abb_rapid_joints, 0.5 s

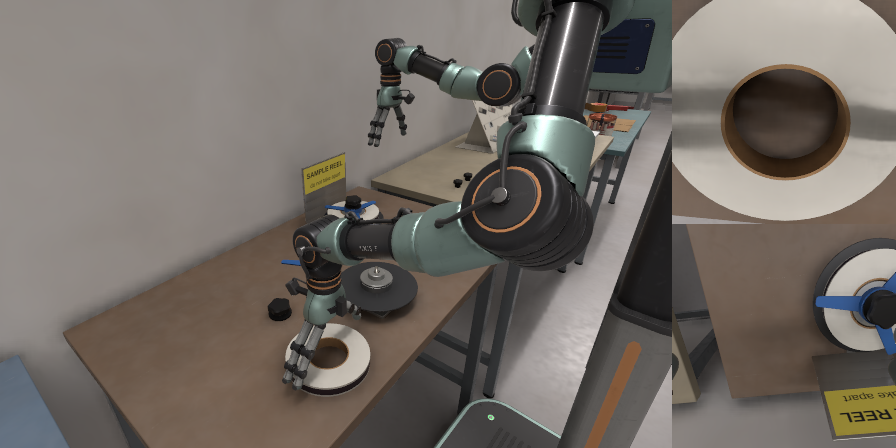R joints 41 -13 67 -10 -109 -85, 607 -130 1115, 0 0 -100, 0 100 0, 126, tips 0 -75 146, 12 74 147, -12 74 147. L joints -22 39 91 38 -69 99, 296 453 883, 0 0 -100, 14 -99 0, 126, tips 0 98 129, 12 -98 132, -12 -99 131. Torso joints 945. Base. Camera -101 812 1424, 63 -62 -46, -71 -70 -3
T_ROB_R: MoveAbsJ [41.1,-13.1,66.9,-10.4,-108.5,-84.6], vmax, fine, tool0;
T_ROB_R: g_MoveTo 126.1;
T_ROB_R: Set_thumb [0.0,-74.9,145.6];
T_ROB_R: Set_index [11.5,73.6,146.7];
T_ROB_R: Set_middle [-11.5,73.6,146.7];
T_ROB_L: MoveAbsJ [-21.5,38.7,91.5,38.3,-69.5,99.1], vmax, fine, tool0;
T_ROB_L: g_MoveTo 126.1;
T_ROB_L: Set_thumb [0.0,97.6,129.0];
T_ROB_L: Set_index [11.5,-98.4,131.6];
T_ROB_L: Set_middle [-11.5,-98.8,131.4];
Set_torso [945.0];
Set_base [0.0,0.0,0.0];

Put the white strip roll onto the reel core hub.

T_ROB_L: MoveAbsJ [-19.7,35.8,87.2,36.3,-67.8,96.3], vmax, fine, tool0;
T_ROB_L: g_MoveTo 125.9;
T_ROB_L: Set_thumb [0.0,86.0,139.1];
T_ROB_L: Set_index [11.5,-86.3,139.3];
T_ROB_L: Set_middle [-11.5,-85.4,139.3];
Set_base [0.0,0.1,0.0];
